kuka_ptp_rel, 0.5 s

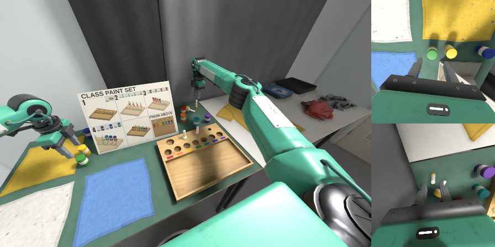R joints 91 26 -89 29 -91 91 93, 816 -407 104, 1 0 -100, -100 0 -1, 33. L joints 96 50 -93 100 -87 90 130, 604 274 111, 1 -1 -100, 99 -17 1, 56. Torso joints 573. Base. Camera 134 -33 532, 69 -29 -66, -39 -92 0

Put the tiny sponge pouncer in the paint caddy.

R: PTP_REL {A1 -2.29, A2 0.04, A3 -0.05, A4 0.08, A5 -0.08, A6 -2.13, A7 0.02}
R: GRIP(26.7)
